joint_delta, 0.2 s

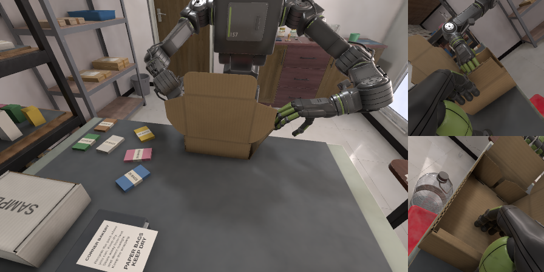R joints 53 29 -55 72 86 -73 -61, 523 -116 27, 2 -2 -100, 2 100 -2, 85, tips 16 -5 124, 21 95 125, 4 95 125, -12 95 121, -28 96 106. L joints 56 39 -51 64 118 -79 -82, 524 171 101, -1 -38 -92, 4 92 -38, 56, tips 15 -11 124, 21 -82 125, 4 -82 125, -13 -83 122, -27 -85 109. Torso joints 381. Base. Camera 1049 14 437, -78 -17 -61, -21 98 -1

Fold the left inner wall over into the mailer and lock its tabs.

R496492495484497503489486t499504500i500500500m500501500r500500500l500500499 L502497499493500498498501t500500500i500500500m500499500r500500500 B500500500
